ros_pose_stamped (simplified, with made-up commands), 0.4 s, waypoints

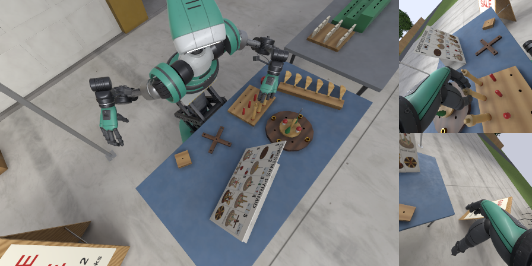R 111 -508 1075, 0 0 -100, 67 -74 0, 96, tips 15 -12 123, 21 106 124, 4 106 125, -13 107 122, -28 104 102. L 406 137 920, -1 0 -100, -34 94 0, 17, tips 15 -30 124, 24 -62 126, 6 -62 125, -10 -41 65, -22 -39 59. Base. Camera 686 -471 1744, -41 24 -88, 70 70 -13
right_pose: {position: {x: 0.1107, y: -0.5080, z: 1.0748}, orientation: {x: 0.933, y: 0.361, z: 0.000, w: 0.001}}
right_gripper: {position: 0.0960}
right_thumb: {thumb_x: 0.0150, thumb_y: -0.0121, thumb_z: 0.1231}
right_index: {index_x: 0.0211, index_y: 0.1057, index_z: 0.1242}
right_middle: {middle_x: 0.0040, middle_y: 0.1063, middle_z: 0.1253}
right_ring: {ring_x: -0.0125, ring_y: 0.1067, ring_z: 0.1216}
right_little: {little_x: -0.0281, little_y: 0.1044, little_z: 0.1022}
left_pose: {position: {x: 0.4058, y: 0.1367, z: 0.9200}, orientation: {x: 0.175, y: -0.985, z: 0.000, w: 0.007}}
left_gripper: {position: 0.0172}
left_thumb: {thumb_x: 0.0151, thumb_y: -0.0300, thumb_z: 0.1244}
left_index: {index_x: 0.0238, index_y: -0.0622, index_z: 0.1255}
left_middle: {middle_x: 0.0065, middle_y: -0.0623, middle_z: 0.1254}
left_ring: {ring_x: -0.0102, ring_y: -0.0407, ring_z: 0.0655}
left_little: {little_x: -0.0216, little_y: -0.0392, little_z: 0.0592}
base: {forward: 0.0000, left: 0.0000, turn_left: 0.000}

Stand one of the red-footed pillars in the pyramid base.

right_pose: {position: {x: 0.1108, y: -0.5080, z: 1.0748}, orientation: {x: 0.933, y: 0.361, z: 0.000, w: 0.001}}
right_thumb: {thumb_x: 0.0149, thumb_y: -0.0120, thumb_z: 0.1231}
right_index: {index_x: 0.0211, index_y: 0.1056, index_z: 0.1243}
right_ring: {ring_x: -0.0126, ring_y: 0.1067, ring_z: 0.1216}
left_pose: {position: {x: 0.4056, y: 0.1368, z: 0.9187}, orientation: {x: 0.175, y: -0.985, z: 0.000, w: 0.006}}
left_gripper: {position: 0.0000}
left_thumb: {thumb_x: 0.0160, thumb_y: -0.0408, thumb_z: 0.1210}
left_index: {index_x: 0.0231, index_y: -0.0565, index_z: 0.1239}
left_middle: {middle_x: 0.0065, middle_y: -0.0576, middle_z: 0.1229}
left_ring: {ring_x: -0.0102, ring_y: -0.0407, ring_z: 0.0625}
left_little: {little_x: -0.0206, little_y: -0.0392, little_z: 0.0562}
base: {forward: 0.0000, left: 0.0001, turn_left: 0.000}
